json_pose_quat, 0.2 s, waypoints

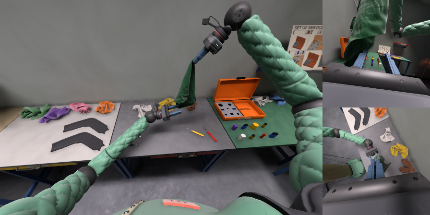R 685 -234 1369, 12 56 -82, 98 -22 0, 2. L 654 -176 1056, 0 -96 30, -100 0 0, 49. Base. Head -5 44. Camera 145 -11 1582, 71 -6 -70, -9 -100 0
{"right": {"position": [0.685, -0.234, 1.369], "rotation": [0.189, -0.743, -0.597, -0.235], "gripper": 0.002}, "left": {"position": [0.654, -0.176, 1.056], "rotation": [0.571, 0.420, -0.419, 0.568], "gripper": 0.049}, "base": [0.000, 0.000, 0.000], "head": [-0.088, 0.767]}

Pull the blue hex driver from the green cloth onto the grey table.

{"right": {"position": [0.685, -0.234, 1.370], "rotation": [0.188, -0.743, -0.598, -0.234], "gripper": 0.004}, "left": {"position": [0.661, -0.184, 1.057], "rotation": [0.579, 0.407, -0.408, 0.577]}}
